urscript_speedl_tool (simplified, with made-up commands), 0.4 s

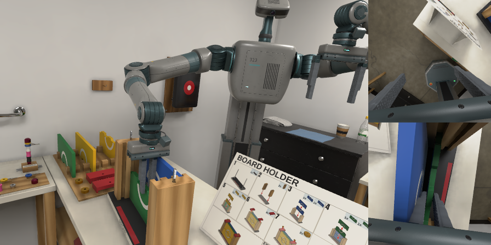R -87 409 690, 0 100 0, -85 0 -52, 18. L 501 55 770, 0 100 0, -100 0 6, 128. Base. Camera 551, 2 24 97, 100 -10 0

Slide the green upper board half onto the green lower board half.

right: speedl(in_tool([0.000, 0.000, -0.043, 0.00, 0.00, 0.00]), a=5)
right: rq_move(197)
left: speedl(in_tool([0.000, 0.000, 0.000, 0.00, 0.00, 0.00]), a=5)
left: rq_move(0)
set_base([0.000, 0.000, 0.000])
